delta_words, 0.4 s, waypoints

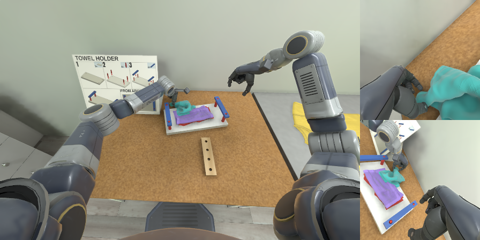R 258 340 448, 0 100 0, -60 0 80, 42, tips 15 7 124, 15 86 125, 7 43 74, -9 40 66, -21 39 59. L -35 551 586, 0 100 0, -18 0 -98, 16, tips 15 -24 124, 15 -65 126, 7 -43 74, -10 -40 66, -21 -39 59. Base. Head 0 52. Camera 1373, 0 79 62, 100 0 0

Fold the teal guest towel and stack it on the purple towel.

R right 0t500500500m500500500r500500500l500500500 L close 10t500494500i501510500m500500500r500500500l500500500 B500500500
